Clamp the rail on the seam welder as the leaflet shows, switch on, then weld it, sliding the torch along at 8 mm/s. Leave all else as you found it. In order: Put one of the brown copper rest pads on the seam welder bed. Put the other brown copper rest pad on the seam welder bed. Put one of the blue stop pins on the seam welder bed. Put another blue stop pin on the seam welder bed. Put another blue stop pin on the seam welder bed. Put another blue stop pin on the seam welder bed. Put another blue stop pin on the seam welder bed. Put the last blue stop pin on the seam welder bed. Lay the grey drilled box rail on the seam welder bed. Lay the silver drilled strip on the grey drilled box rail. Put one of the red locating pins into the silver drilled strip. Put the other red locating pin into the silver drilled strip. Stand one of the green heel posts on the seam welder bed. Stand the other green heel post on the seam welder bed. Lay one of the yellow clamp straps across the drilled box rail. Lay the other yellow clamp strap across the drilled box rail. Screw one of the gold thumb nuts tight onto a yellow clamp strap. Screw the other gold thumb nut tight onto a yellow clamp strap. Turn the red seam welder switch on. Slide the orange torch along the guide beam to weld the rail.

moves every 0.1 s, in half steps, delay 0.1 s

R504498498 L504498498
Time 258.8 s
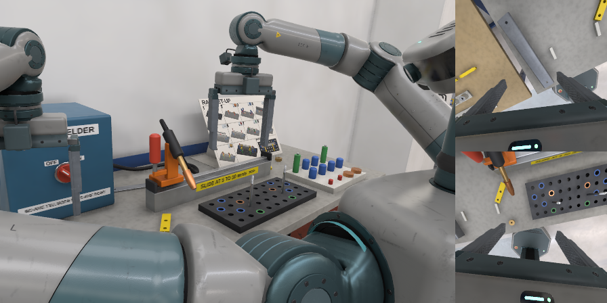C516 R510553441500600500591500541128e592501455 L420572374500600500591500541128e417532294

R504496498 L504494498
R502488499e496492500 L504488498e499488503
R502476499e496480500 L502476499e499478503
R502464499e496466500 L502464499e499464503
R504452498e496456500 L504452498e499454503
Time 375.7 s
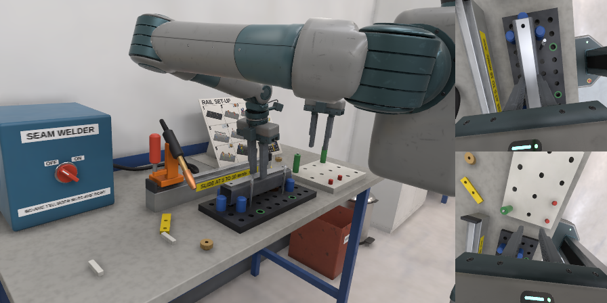C516 R585575530500600500581500442039e666500555 L529589490512598513570500429030e465497423

R513510490500500500492 L500502496500500500512
R525524484 L500496496
R545548474 L500474496e503478501
R556568469 L498444496
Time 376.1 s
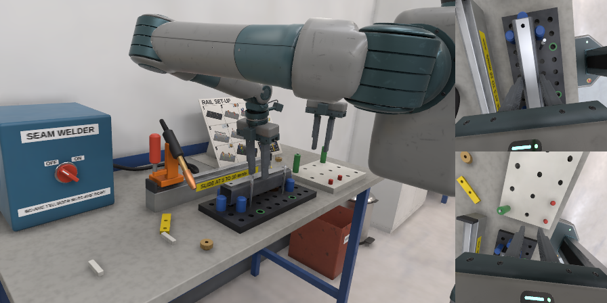C516 R588577529500600500582500442031e668501555 L529589489512598512570500429042e465497423

R561582465 L488420488500496500500
R556582469 L470414474498490501500
R539572475 L440432449496480502500
R522558485 L411456429494470501500
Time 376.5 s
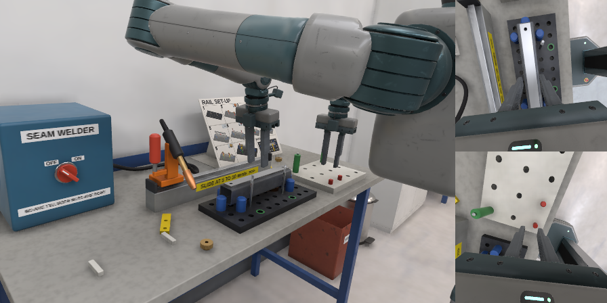C516 R597590524500600500581500442031e675507552 L527577487511599513572500431042e463489420

R507536492 L394476413492464502500e453476392
L385486406492462502500e456482384
L387488405493462503500e461484381
L387488405492462502500e467490379
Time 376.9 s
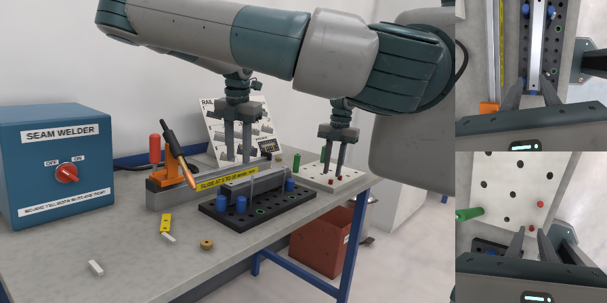C516 R599597523500600500582500442031e677510551 L509573474508599511585499447042e456484403

L387486405490462502500
R501498497 L385486406490460502500
L387488405491460504500
L387488405493460503500
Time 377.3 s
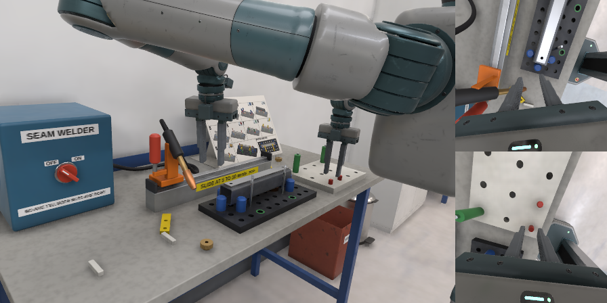C516 R599597523500600500581500442031e677510551 L488571457505600507595498470042e450483377

L387488405493462503500e496500389
L387488405493462503500e501498391
L387486405491462504500
L387488407491462504500
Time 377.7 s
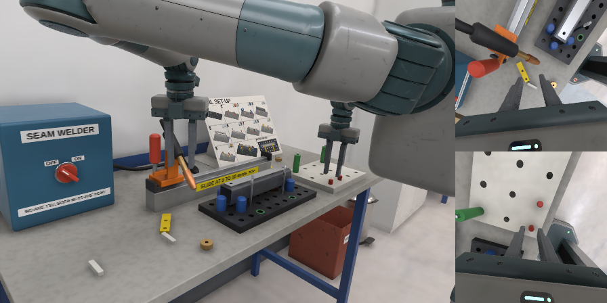C516 R599597523500600500581500442031e677510551 L472569443502600505599498488042e450483362

L397496414491464504500
L411510425493468503500
L439530447495478503500e503516465
L466542470
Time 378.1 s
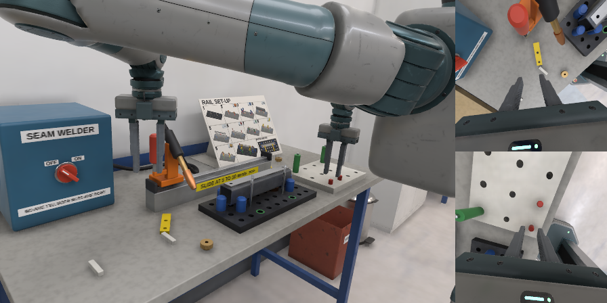C516 R599597523500600500581500442031e677511551 L454570429501600501599499510042e451486345

L486534489498496501500
hold
L502504499
hold
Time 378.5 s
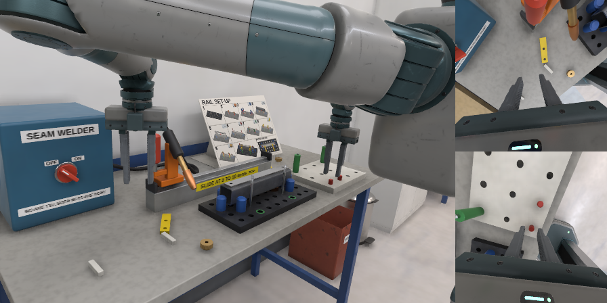C516 R599597523500600500581500442031e677510551 L452575428500600500599500512042e451487345

hold
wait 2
R499498498
hold
hold
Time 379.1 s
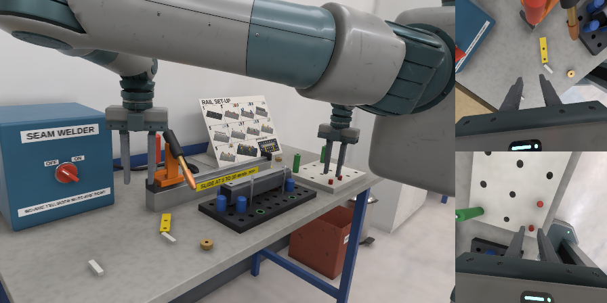C516 R599597523500600500581500442031e677510551 L452575427500600500599500512042e451487345

R501498497
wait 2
R504516498
R505534497 L502498499
R505546497
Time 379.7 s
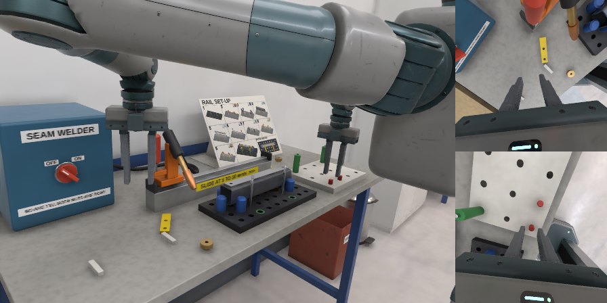C516 R599598523500600500581500442031e676511551 L452575427500600500599500512042e451487345

R504544498e490512502
R502530499e492510502
Re492504502
hold
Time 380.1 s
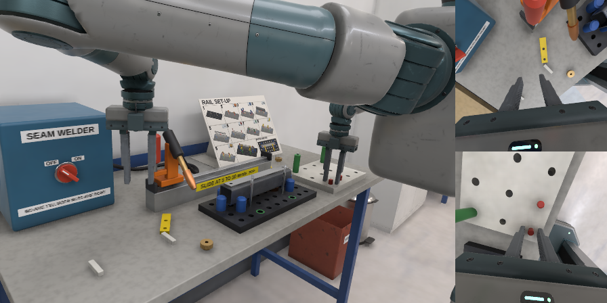C516 R599604523500600500582500442031e675513552 L452575428500600500599500512042e451487345

hold
hold
R501498497500500500468
hold
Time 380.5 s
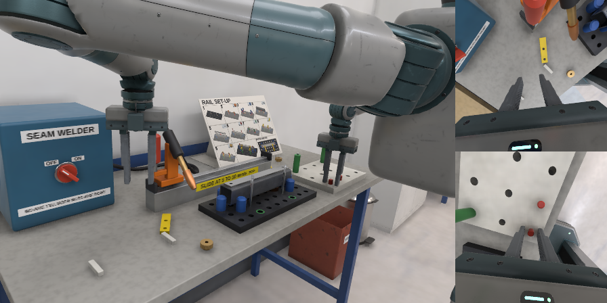C516 R599605523500600500581500442020e675513552 L452575428500600500599500512042e451487345

hold
hold
R502496499
R502484499
R502470499
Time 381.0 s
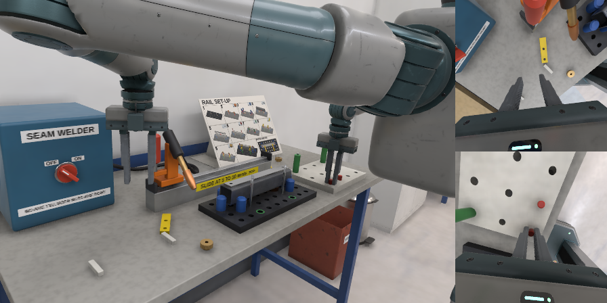C516 R599605523500600500582500442014e675513552 L452575428500600500599500512042e451487345

R502456499
R501448497
R501428497
R498410496
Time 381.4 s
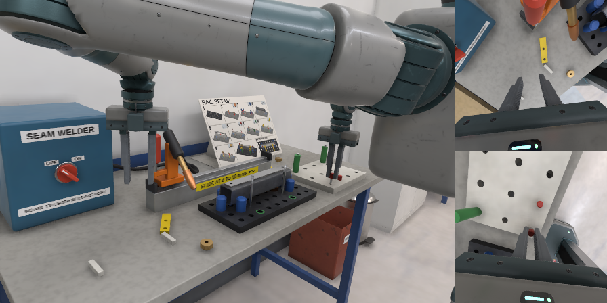C516 R599597523500600500582500442014e677510551 L452575428500600500599500512042e451487345

R491396495
R481394487e474456510
R458412471e440462522
R433432457e397468531 L502500499
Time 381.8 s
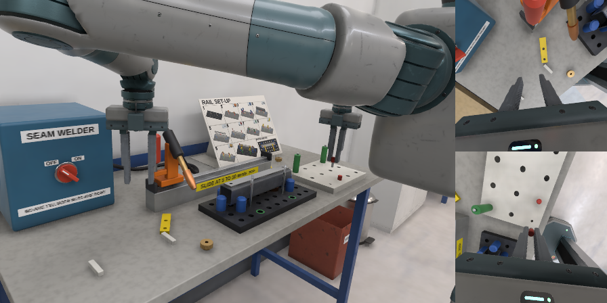C516 R596580521500600500581500442014e675503552 L452574428500600500599500512042e451487345

R408458442e361480535
R391474434e338488532
R384484429e327494522
R381486426e323494509
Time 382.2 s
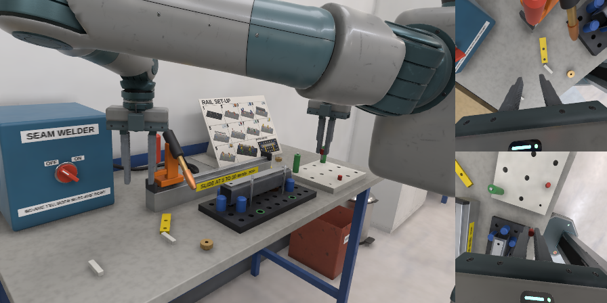C516 R582575513501600500582500442014e657501557 L452575428500600500599500512042e451487345

R383486425e329492499
R381486426e332492487
R381486426
R383488425
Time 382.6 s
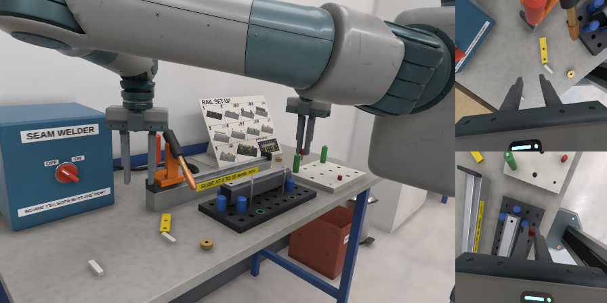C516 R560573499501600500581499442014e621499556 L452575428500600500599500512042e451487345

R382486428
R383486427
R383488427e366490446
R383488427e372492441
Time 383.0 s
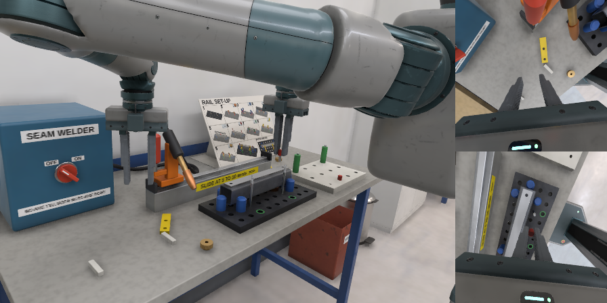C516 R542571489501600500581499442014e603499551 L452575428500600500599500512042e451488345

R382486428
R384486429
R388492431
R397502436
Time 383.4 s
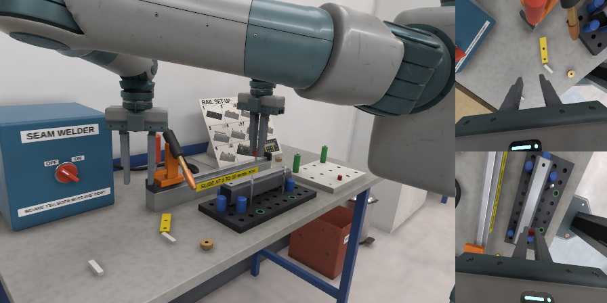C516 R522569477501600500581499442014e582497541 L452575427500600500599500512042e451487345

R419524450
R441544464
R469558481
R485556492
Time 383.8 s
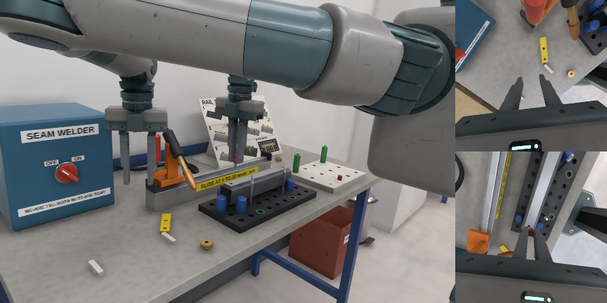C516 R509573468501600500582499442014e568500530 L452575427500600500599500512042e451487345

R497540499
R502522499
hold
hold
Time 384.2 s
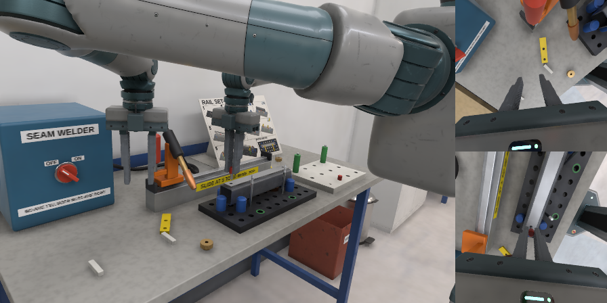C516 R507580468500600500581500442014e566505529 L452575428500600500599500512042e451487345

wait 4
R505496502
hold
hold
hold
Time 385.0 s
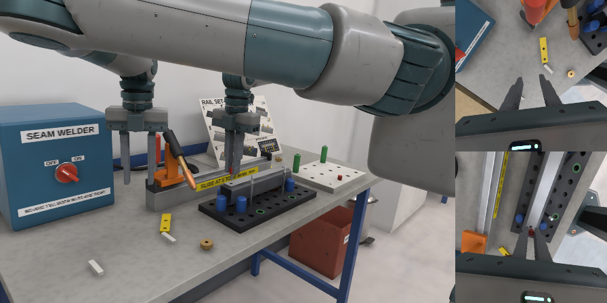C516 R508580468500600500582500442014e567505529 L452575427500600500599500512042e451487345

R503498501
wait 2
R502506499
R500514500
R500518500
R502516499
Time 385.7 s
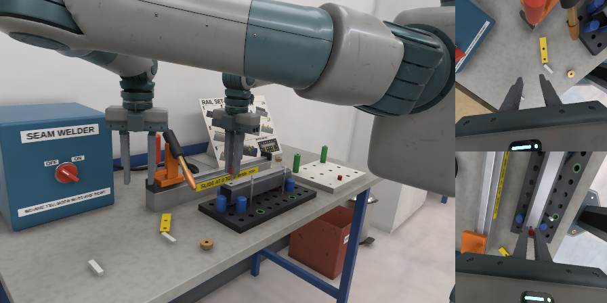C516 R507581468500600500582500442014e566506529 L452575427500600500599500512042e451487345

R504512498
R504510498
R504512498
R504516498
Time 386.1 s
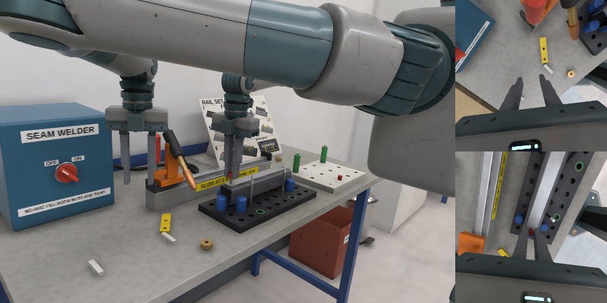C516 R507583468500600500582500442014e566507528 L452575428500600500599500512042e451487345

R503520501
R503520501
R503516501
hold
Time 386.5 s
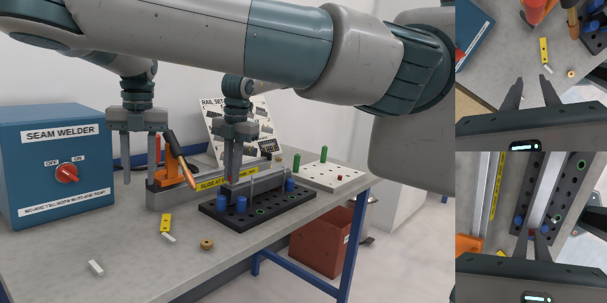C516 R507587468500600500582500442014e566509528 L452575428500600500599500512042e451487345

hold
hold
R504500498500500500513
hold
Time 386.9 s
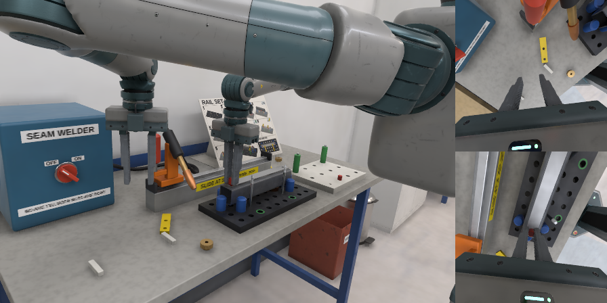C516 R507588468500600500582500442014e566510528 L452575427500600500599500512042e451487345

hold
hold
R503484501
R503462501
R509440505
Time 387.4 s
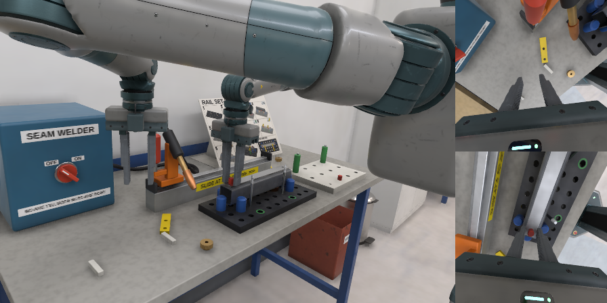C516 R507588468500600500582500442027e566510528 L452575427500600500599500512042e451487345

R524428513
R552440531
R584462551
R610486568e594484573
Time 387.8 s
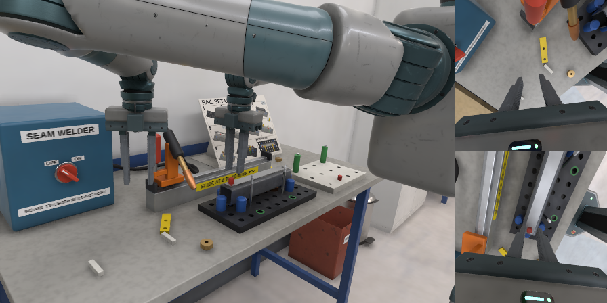C516 R510578470500600500582500442027e569504531 L452575427500600500599500512042e451487345

R623498577
R628502579
R627504577
R627504577
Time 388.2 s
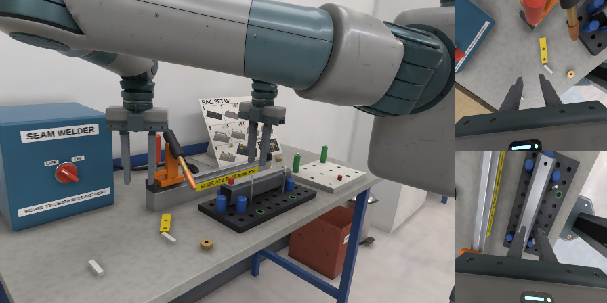C516 R531576483499600500582500442027e592501547 L452575428500600500599500512042e451487345

R627504577
R630504578e647496550
R630504578
R628504579
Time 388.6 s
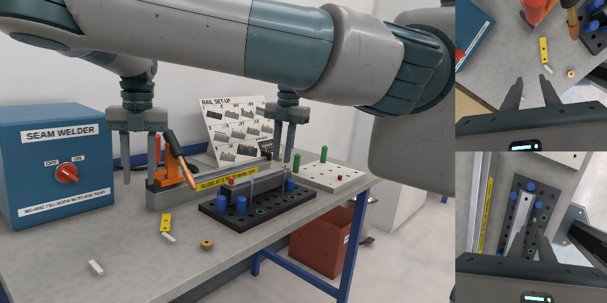C516 R551577496499600500582500442027e616501555 L452575428500600500599500512042e451487345

R628502579
R626502580
R627502577
R627504577e677496487
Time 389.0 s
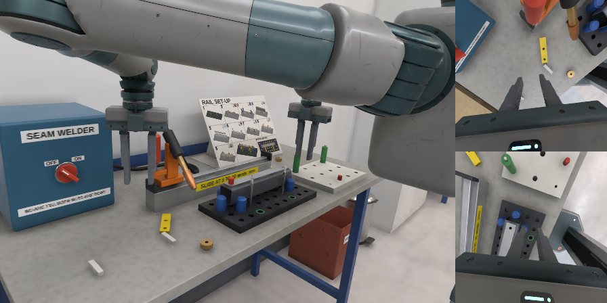C516 R569578508499600500582500442027e638502558 L452575428500600500599500512042e451487345

R627504577
R625504578
R623506577
R615514570502500499500
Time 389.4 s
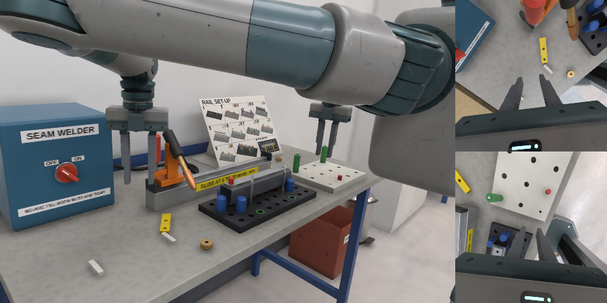C516 R590579521500600499582500442027e668502555 L452575428500600500599500512042e451487345

R600528561
R578548547
R556566533
R536574520
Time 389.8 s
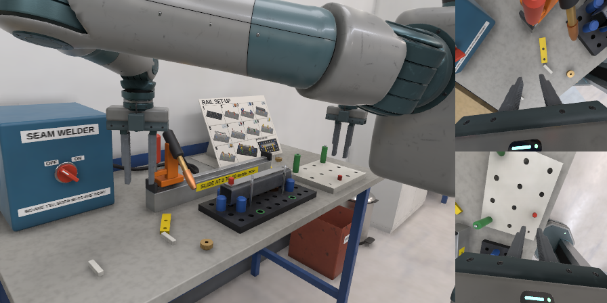C516 R607583532499600500582500442027e690503546 L452575428500600500599500512042e451487345

R519574511
R509558505
R504536498
hold
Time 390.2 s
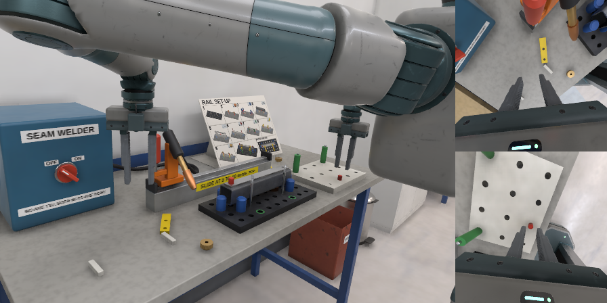C516 R611595535500600500582500442027e693507544 L452575428500600500599500512042e451487345

hold
hold
hold
hold
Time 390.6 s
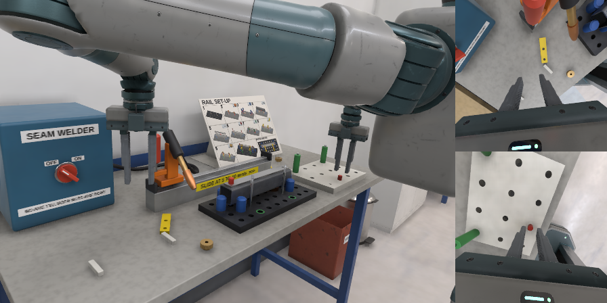C516 R612597534500600500582500442027e693507544 L452575428500600500599500512042e451487345

hold
R499498498
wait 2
R498516501500500500505e490498507
R499532503
R499544503
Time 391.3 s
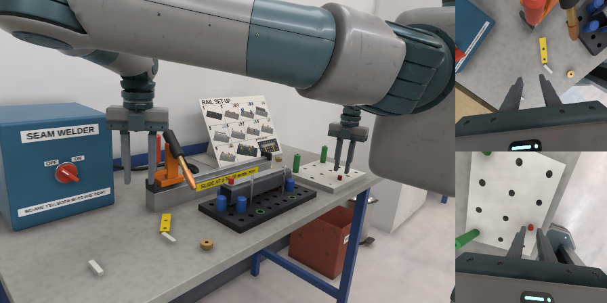C516 R611598535500600500582500442032e693507544 L452575428500600500599500512042e451487345

R501542502
R500530500
hold
hold
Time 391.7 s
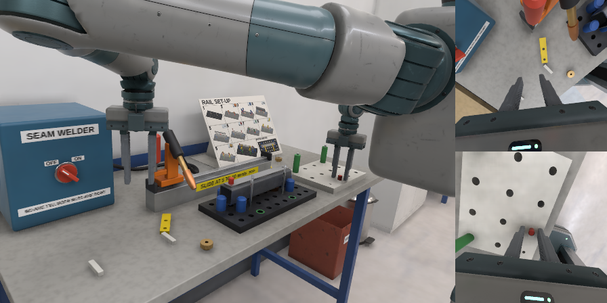C516 R611605535500600500582500442032e690509545 L452575428500600500599500512042e451487345

hold
hold
R501498497500500500468
hold
hold
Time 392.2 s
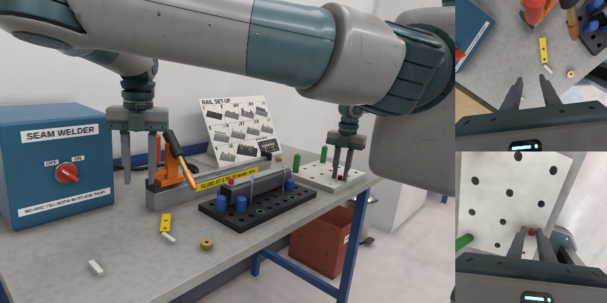C516 R611605535500600500582500442015e691509545 L452575428500600500599500512042e451487345

hold
R502490499
R502476499
R502464499
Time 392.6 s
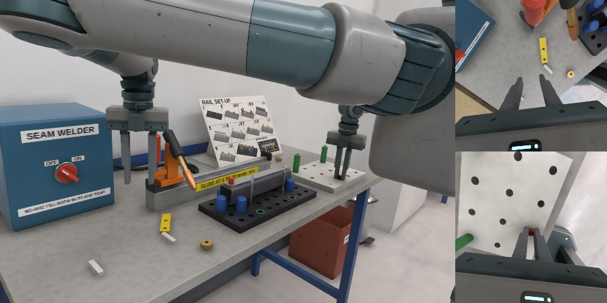C516 R611604535500600500582500442014e690509545 L452575428500600500599500512042e451487345

R501456497
R496448495
R485440492
R461438483
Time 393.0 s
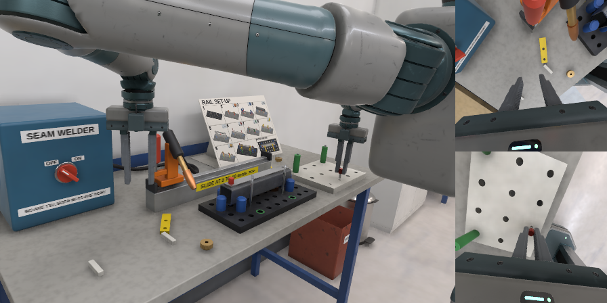C516 R611597535500600500582500442014e692507545 L452575428500600500599500512042e451487345

R429444472
R402452460e385488552
R386458455500500500500
R380458453
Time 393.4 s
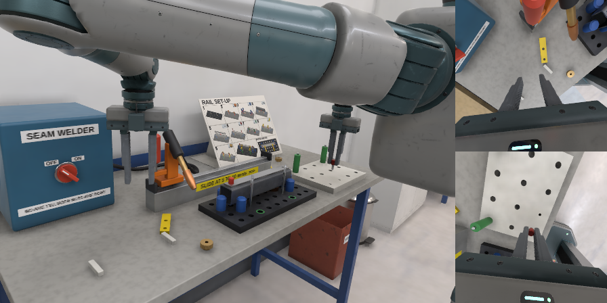C516 R599588530500600500582500442014e683506549 L452575428500600500599500512042e451487345

R381458450
R381458450
R383460449e352482524
R381460450
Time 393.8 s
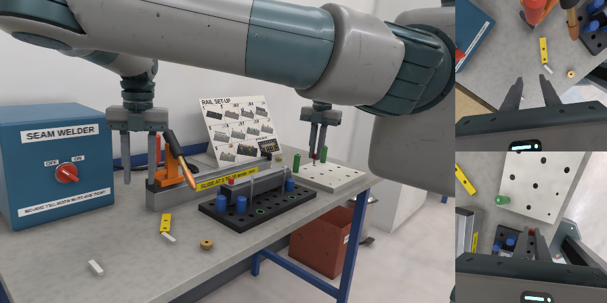C516 R579582523500600500581500442014e659504556 L452575428500600500599500512042e451487345

R382460452
R387466454
R400478457
R423498468
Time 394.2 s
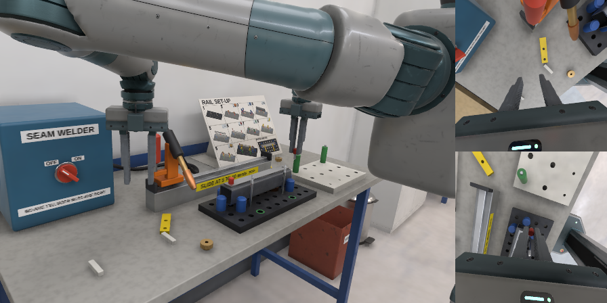C516 R560576515501600500581500442014e635500558 L452575428500600500599500512042e451487345

R455522479
R480532490
hold
hold
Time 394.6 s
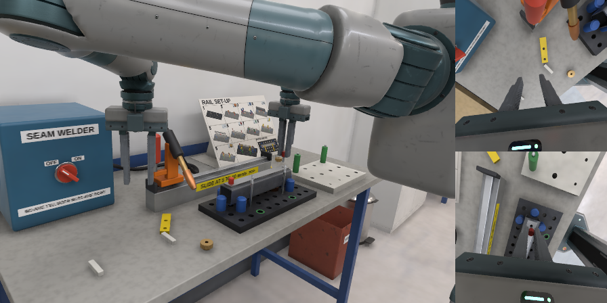C516 R551579511500600500581500442014e623502557 L452575427500600500599500512042e451487345

hold
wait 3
R503498501
R505498502
hold
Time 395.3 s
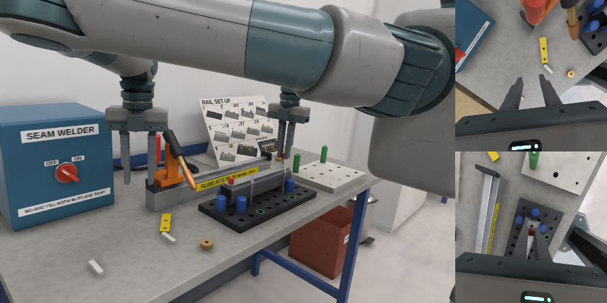C516 R551580511500600500582500442014e623503557 L452575428500600500599500512042e451487345

hold
hold
hold
R502508499e495502498
R502518499e496506500
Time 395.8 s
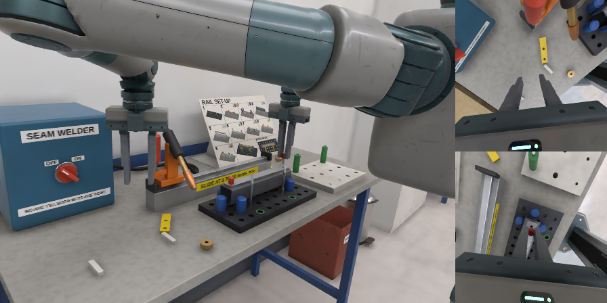C516 R552580512500600500582500442014e623503557 L452575428500600500599500512042e451487345

R502522499 Le499496507
R502522499
R502514499
R504516498
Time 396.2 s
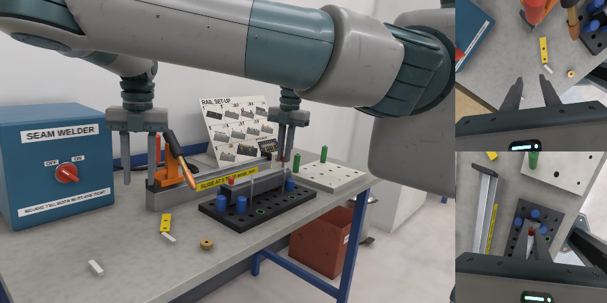C516 R552583512500600500581500442014e623504557 L452575428500600500599500512042e451487345

R502524499
R502526499
R502520499
R502510499
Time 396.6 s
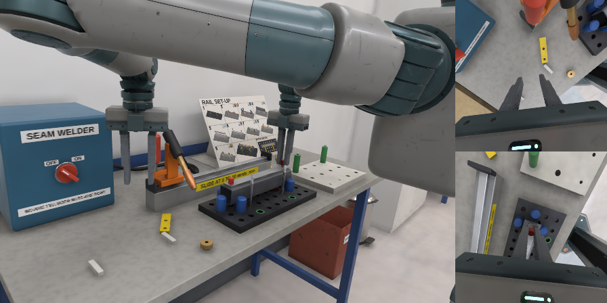C516 R552587512500600500581500442014e623506557 L452575428500600500599500512042e451487345

hold
hold
R502500499500500500513
hold
hold
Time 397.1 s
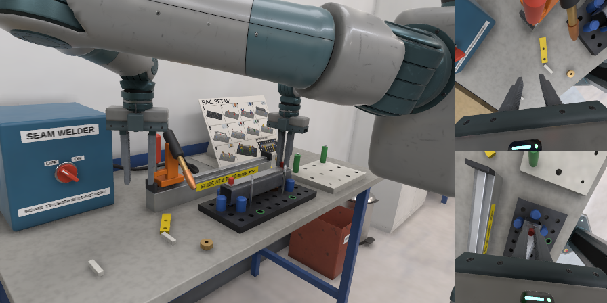C516 R552588512500600500581500442016e622507557 L452575428500600500599500512042e451487345

hold
R504486498
R504462498
R510446513501494502500
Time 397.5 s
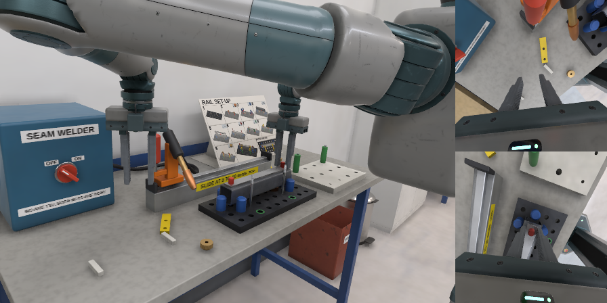C516 R552588512500600500581500442027e622507556 L452575428500600500599500512042e451487345

R524444537500486500500
R541456569500474500500
R557468597500462500500
R568480616500454500500
